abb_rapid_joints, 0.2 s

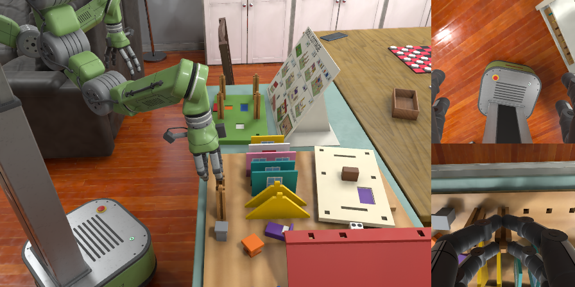R joints 80 -7 49 74 130 140 3, 176 -628 122, 9 -10 -99, 71 70 -1, 0, tips 18 -7 146, 18 6 146, -18 12 147, -18 -12 147. L joints -13 -39 79 71 122 145 -125, 400 124 128, 0 0 -100, 17 -98 0, 126, tips 18 74 147, 18 -74 147, -18 -74 147, -18 74 147. Torso joints 701. Base. Camera -278 -1128 679, 56 60 -57, 71 -71 -4
T_ROB_R: MoveAbsJ [79.9,-6.9,49.3,73.6,130.3,140.2,2.9], vmax, fine, tool0;
T_ROB_R: g_MoveTo 0.0;
T_ROB_R: Set_thumb [18.4,-7.3,146.3];
T_ROB_R: Set_index [18.4,5.8,146.4];
T_ROB_R: Set_middle [-18.4,12.2,147.4];
T_ROB_R: Set_ring [-18.4,-12.3,147.4];
T_ROB_L: MoveAbsJ [-12.7,-39.0,79.3,71.1,122.3,145.2,-125.2], vmax, fine, tool0;
T_ROB_L: g_MoveTo 126.1;
T_ROB_L: Set_thumb [18.4,74.0,146.6];
T_ROB_L: Set_index [18.4,-74.1,146.5];
T_ROB_L: Set_middle [-18.4,-74.1,146.5];
T_ROB_L: Set_ring [-18.4,74.1,146.5];
Set_torso [701.0];
Set_base [0.0,0.0,0.0];

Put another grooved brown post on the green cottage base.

T_ROB_R: MoveAbsJ [79.9,-7.1,50.5,73.2,129.3,141.6,2.0], vmax, fine, tool0;
T_ROB_R: Set_thumb [18.4,-5.5,145.3];
T_ROB_R: Set_index [18.4,3.2,145.1];
T_ROB_R: Set_middle [-18.4,4.3,144.4];
T_ROB_R: Set_ring [-18.4,-4.4,144.4];
Set_base [0.1,-0.1,0.0];
